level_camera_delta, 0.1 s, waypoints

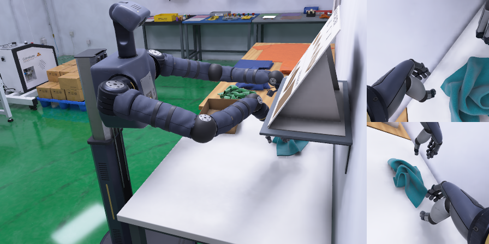R 345 689 1238, 5 100 1, 98 -5 20, 42, tips 15 18 124, 21 75 125, 4 75 125, -12 76 122, -27 78 109. L 500 666 1373, 23 97 0, -74 17 65, 42, tips 15 -19 124, 21 -76 126, 4 -75 125, -13 -76 121, -28 -78 109. Base. Camera 1575, -3 42 91, 100 8 0

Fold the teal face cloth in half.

R511509504500497500499t500501500i500500500m500500500r500501500l500501500 L506507497507515496501t500500500i500500500m500500500r500500500l500500500 B501500500
